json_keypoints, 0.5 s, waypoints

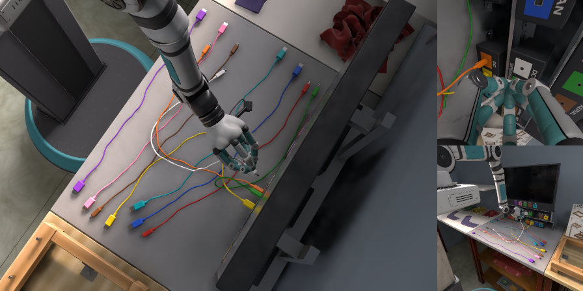R 711 -27 138, 84 -27 -47, 15 -71 68, 5, tips 0 -18 144, 4 -6 143, 7 5 144, -4 3 143, -14 0 146. Base. Camera 748 -245 1274, -11 19 -98, 85 53 1
{"arm": {"points": [610.5, 5.2, 194.5, 709.4, -18.4, 129.6, 713.3, -36.2, 146.8], "thumb": [0.0, -18.2, 144.4], "index": [4.5, -6.0, 142.9], "middle": [6.9, 4.8, 143.7], "ring": [-3.7, 3.5, 142.9], "little": [-14.3, -0.5, 146.3]}, "base": [0.0, 0.0, 0.000]}

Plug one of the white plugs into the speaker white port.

{"arm": {"points": [618.0, 1.8, 199.3, 716.7, -19.5, 133.7, 720.7, -33.5, 147.4], "thumb": [0.0, -7.2, 138.4], "index": [-7.6, 2.8, 133.6], "middle": [-4.3, -5.8, 133.6], "ring": [4.8, -6.8, 133.5], "little": [7.7, -0.5, 133.3]}, "base": [0.1, 0.0, 0.000]}
